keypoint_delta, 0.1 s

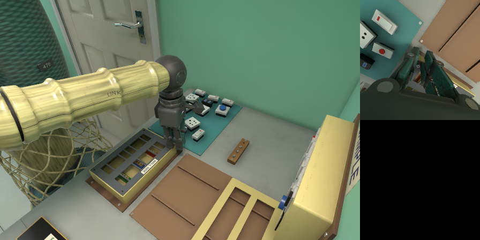R -31 480 476, 2 100 -1, -31 0 -95, 16. Camera 1321, -2 64 77, 100 4 0

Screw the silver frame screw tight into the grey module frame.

R501500506484501504516501501
